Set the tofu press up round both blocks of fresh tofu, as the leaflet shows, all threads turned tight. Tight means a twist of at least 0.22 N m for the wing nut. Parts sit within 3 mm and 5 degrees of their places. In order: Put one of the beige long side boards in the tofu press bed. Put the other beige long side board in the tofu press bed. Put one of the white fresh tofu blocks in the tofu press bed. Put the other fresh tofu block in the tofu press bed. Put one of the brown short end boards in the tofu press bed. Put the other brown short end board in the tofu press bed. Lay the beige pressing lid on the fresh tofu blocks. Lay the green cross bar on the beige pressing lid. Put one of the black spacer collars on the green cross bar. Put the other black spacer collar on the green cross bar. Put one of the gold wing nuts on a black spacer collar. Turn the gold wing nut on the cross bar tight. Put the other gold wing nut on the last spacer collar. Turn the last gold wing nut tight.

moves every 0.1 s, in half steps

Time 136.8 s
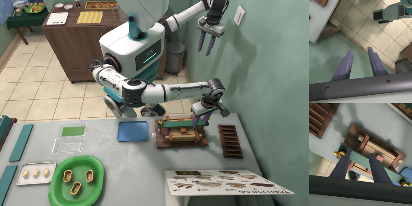C554 R560691361500600500410500457050e486619350 L572653452500600500424500565041e583615521

R496500554501490502500
R507498521503490501500
R530500504502488499500
R552502503500488500500
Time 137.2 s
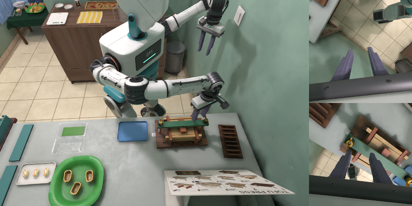C554 R562691369500600501414500449049e489619352 L572653453500600500424500565041e583615521

R544500496500490500500
R523500483499490498500
R517500451499490498500
R520500428499490498500
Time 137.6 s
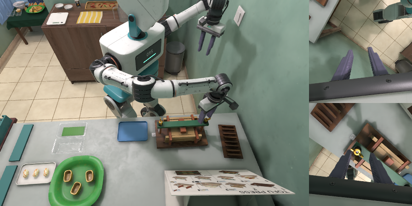C554 R568691367500600500418500443050e495623356 L572653453500600500424500565041e583615521

R516502443500492500500
R499502474500490500500
R474500485497490499500e472488475
R451500484497490499500e452478460
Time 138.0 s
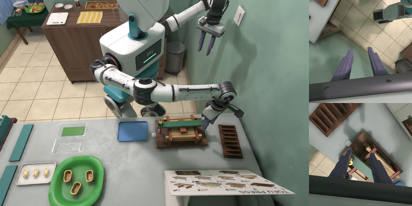C554 R569691357500600501423500436050e494624354 L572653453500600500424500565041e583615521

R459500492500490500500
R478500510501490502500
R479500542501490502500
R471500563500490500500
